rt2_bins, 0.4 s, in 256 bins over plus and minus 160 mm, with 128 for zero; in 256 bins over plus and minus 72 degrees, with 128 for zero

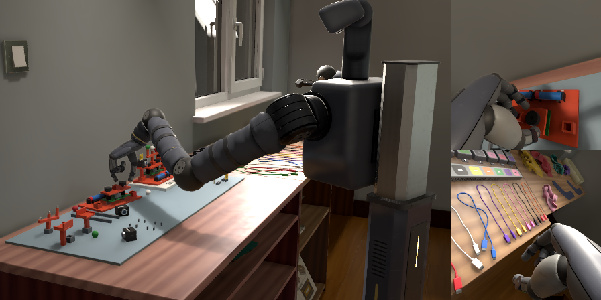R 572 -498 211, -4 -8 -100, 81 -59 1, 13, tips 15 27 124, 15 66 126, 7 44 74, -10 40 66, -22 39 60. L 688 336 86, 0 -1 -100, -62 -79 1, 18, tips 15 -24 124, 15 -69 125, 7 -43 73, -10 -41 64, -22 -40 58. Base. Camera -815 1218 551, 73 -65 -21, -66 -75 2

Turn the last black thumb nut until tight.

0 128 128 128 128 128 128 223 128 128 128 128 128 128 128 128 128 128 128 128 128 128 128 128 128 120 128 128 143 207 128 128 128 128 128 128 127 128 129 128 129 129 129 128 129 128 128 128
